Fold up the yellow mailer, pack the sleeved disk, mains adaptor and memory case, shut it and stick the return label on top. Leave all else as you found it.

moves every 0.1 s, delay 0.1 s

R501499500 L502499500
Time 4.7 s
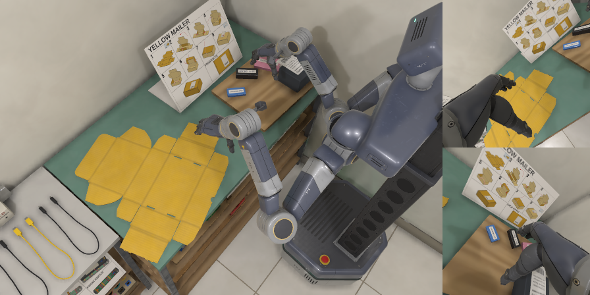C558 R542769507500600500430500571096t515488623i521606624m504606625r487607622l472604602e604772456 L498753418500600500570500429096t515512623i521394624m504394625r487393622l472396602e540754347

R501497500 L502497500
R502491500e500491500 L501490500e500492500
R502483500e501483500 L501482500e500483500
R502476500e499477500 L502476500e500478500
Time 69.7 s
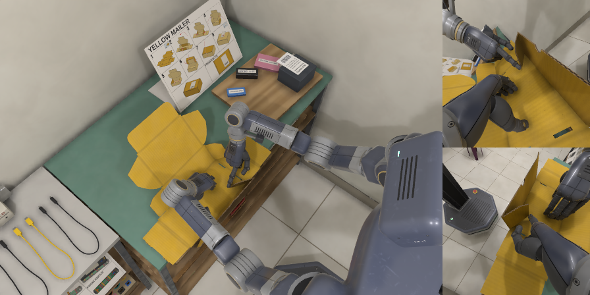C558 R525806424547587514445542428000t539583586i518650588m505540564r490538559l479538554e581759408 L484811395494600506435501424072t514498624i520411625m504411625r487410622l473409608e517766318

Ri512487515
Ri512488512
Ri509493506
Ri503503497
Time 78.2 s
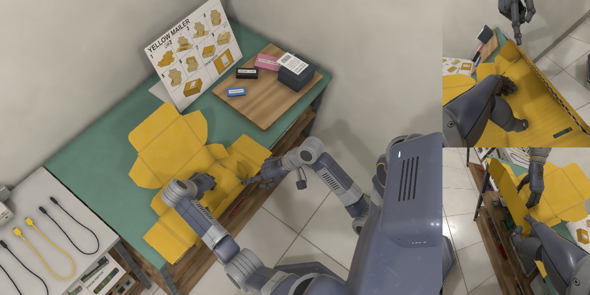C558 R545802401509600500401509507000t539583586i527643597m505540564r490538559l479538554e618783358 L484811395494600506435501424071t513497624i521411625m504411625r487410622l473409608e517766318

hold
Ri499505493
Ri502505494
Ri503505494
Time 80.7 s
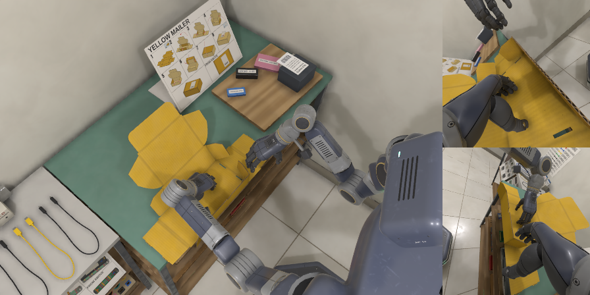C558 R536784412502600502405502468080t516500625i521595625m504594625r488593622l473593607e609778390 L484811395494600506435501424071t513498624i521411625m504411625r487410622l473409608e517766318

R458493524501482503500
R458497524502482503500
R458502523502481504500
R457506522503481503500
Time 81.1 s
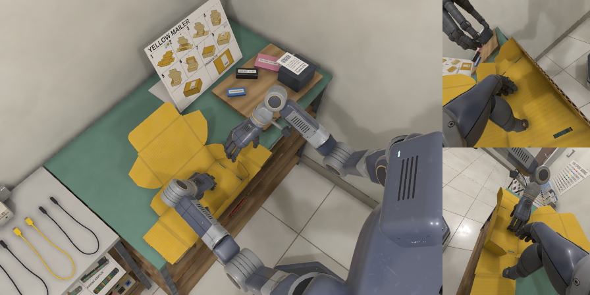C558 R518780423498600503418500443080t515499625i521595626m504594625r488594621l473595607e597766408 L484811395494600506435501424071t513498624i521411625m504411625r487410622l473409608e517766318

R460508521503483503500
R475506513502489502500
hold
R500502500501500501500
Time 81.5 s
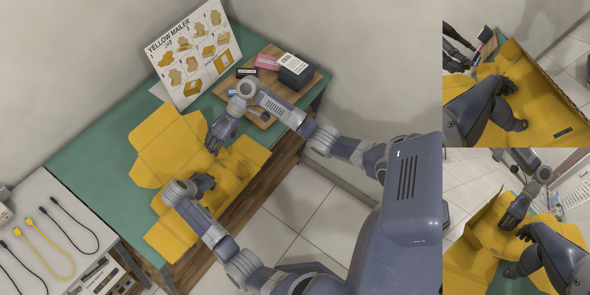C558 R502782431494600504434499425080t515499625i521595626m504594625r488594621l473595607e583753415 L484811395494600506435501424071t514498624i521411625m504411625r487410622l473409608e517766318

hold
R500503500t500503500i500496500m500495500r500495500l500498501
R499512500t500504500r500494500l500497501
R499523499i500496500m500495500r500494500l500496501
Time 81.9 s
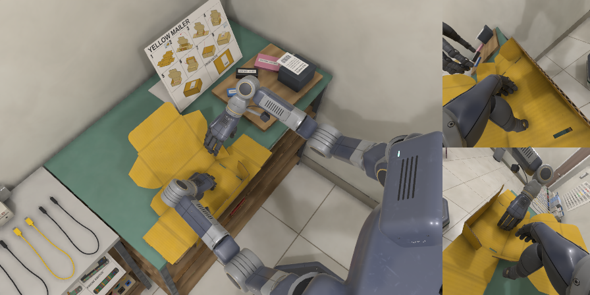C558 R502783431493600505434499425079t515500625i521594626m504593625r488593621l473595607e583753415 L484811395494600506435501424071t513498624i521411625m504411625r487410622l473409608e517766318

R499528498t500504500i500496500m500495500r500494500l500497501
R498527499t500504500i500496500m500495500r500494500l500492501
R498527499i500496500m500495500r500495500l500492501
R499525499t500504500i500496500m500495500r500495500
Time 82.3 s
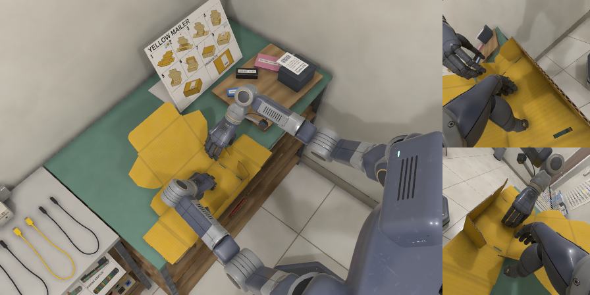C558 R502794431493600505434499425067t515505625i521588625m504586625r488585621l473589609e584756413 L484811395494600506435501424071t513498624i521411625m504411625r487410622l473409608e517766318

R500516499i500495500m500495500r500495500l500495500
R499505499t500504500i500495500m500495500r500495500l500495500
R499500499t500504500i500495500m500495500r500495500l500495500
Rt500504500i500495500m500495500r500495500l500495500
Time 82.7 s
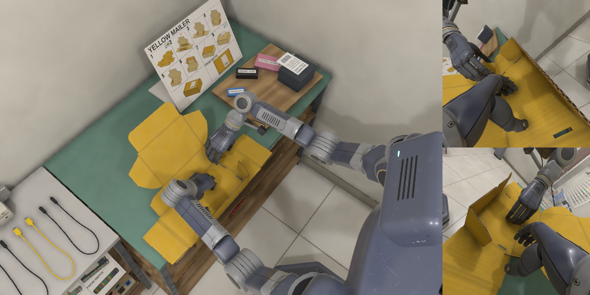C558 R501801431493600505434499425057t515509625i521582625m504580625r488579621l473580609e584758411 L484811395494600506435501424071t513498624i521411625m504411625r487410622l473409608e517766318

R500500499t500504500i500495500m500495500r500496500l500495500
Rt500504500i500495500m500496500r500496500l500495500
R499501499t500505500i500495500m500496500r500496500l500495500
Rt500505500i500495500m500496500r500496500l500495500
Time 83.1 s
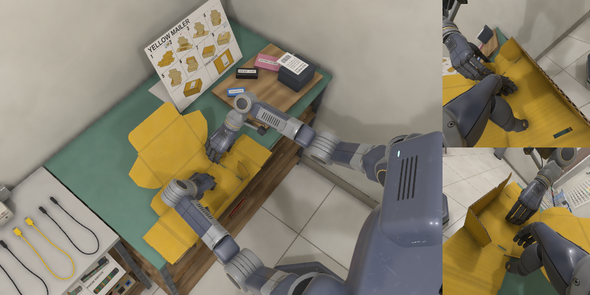C558 R501801430493600505434499425046t515514625i521576626m504574625r488573621l472574609e584758411 L484811395494600506435501424071t513498624i521411625m504411625r487410622l473409608e517766318

Rt500505500i500494500m500496500r500496500l500495500
R499500499t500506500i500494500m500496500r500496500l500495500
Rt500506500i500494500m500496500r500496500l500495500
Rt500506500i500494500m500496500r500496500l500495500
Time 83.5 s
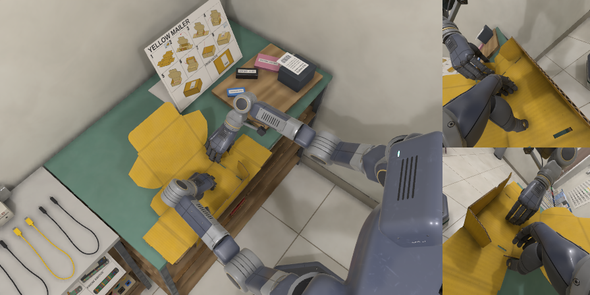C558 R501801430493600505434499425034t515520625i521569626m504569625r488568621l472567609e584758411 L484811395494600506435501424071t513498624i521411625m504411625r487410622l473409608e517766318

Rt500506500i500494500m499496500r500496500l500495500
R499500499t500506500i500494500m499496500r500496500l500495500
Rt500506500i500494500m500496500r500496500l500495500
R499501499t500506500i500494500m500495501r500496500l500495500
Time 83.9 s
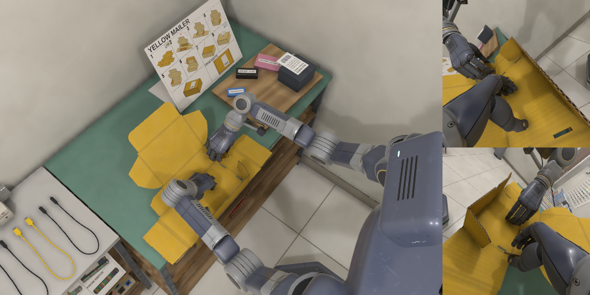C558 R501801430493600505434499425021t515527625i521561626m504564625r488563621l472561609e584758411 L484811395494600506435501424071t513498624i521411625m504411625r487410622l473409608e517766318

Rt500506499i500494499m500495500r500496500l500495500
Rt500506500i500494500m500495500r500496500l501495500
R499500499t500505500i500495500m500494500r500496500
Rt499505500i500496500m500495500r500496500
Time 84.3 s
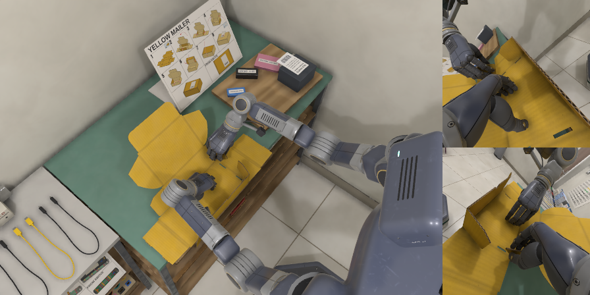C558 R501801430493600505434499425007t516534624i521554626m504558625r488558621l472555609e584758411 L484811395494600506435501424071t513498624i521411625m504411625r487410622l473409608e517766318

R499500499t499500500m500494500r500496500
Rt500506498i500496499m500500499r500492500
Rt501512496i499494497m500499498
R500501499t502517494i499493497r500498499
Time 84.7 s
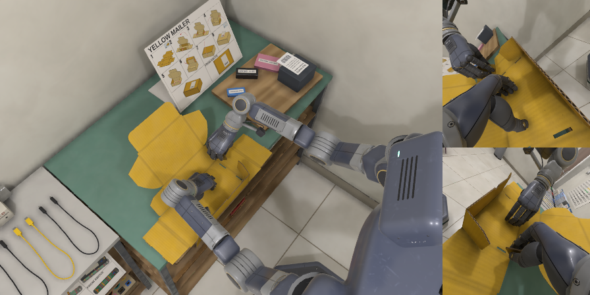C558 R500801429493600505434499425001t515535625i521551626m504552626r488553622l473553610e583758411 L484811395494600506435501424071t513498624i521411625m504411625r487410622l473409608e517766318

Rm500498499r501496498
R500501500i500493497l500499499
Ri500492497m501497499r501496498
hold
hold
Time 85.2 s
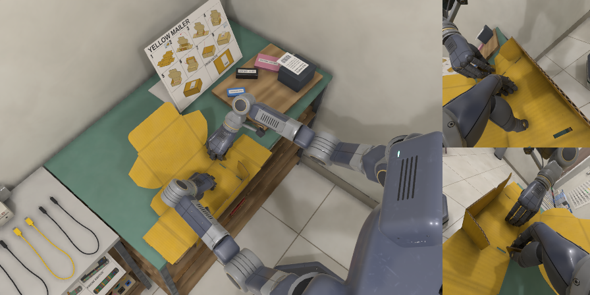C558 R500801429493600505434499425000t515538624i522551625m504552624r488552622l473553609e583758411 L484811395494600506435501424071t513497624i521411625m504411625r487410622l473409608e517766318

R504504497
R508508493
R510511492r500498499l499500500
R509513493
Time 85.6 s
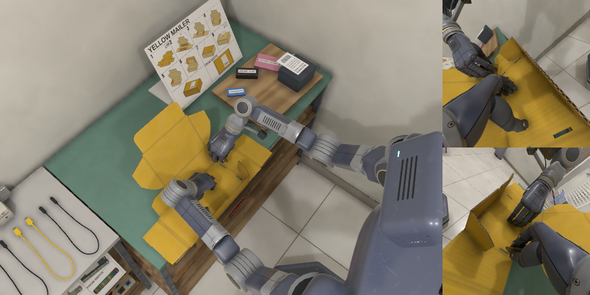C558 R502803427492600506434499425000t515538624i522550625m505552624r488552622l473553609e585760410 L484811395494600506435501424071t513497624i521411625m504411625r487410622l473409608e517766318

R508515494
R507515494
R506516495
R505515496
